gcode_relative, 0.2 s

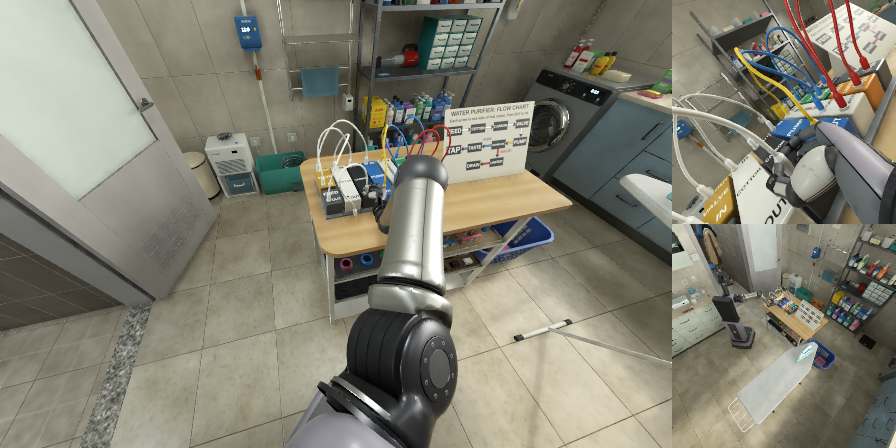R 385 -663 863, 98 -16 -8, -17 -98 -10, 2, tips 14 28 90, 16 48 92, 6 38 53, -8 36 47. Base. Head -55 48. Camera 95 -67 1384, 39 -55 -74, -82 -58 0

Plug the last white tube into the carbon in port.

G91 G1 X0.0 Y0.0 Z0.0 A0.0 B0.0 C0.0 S0.0
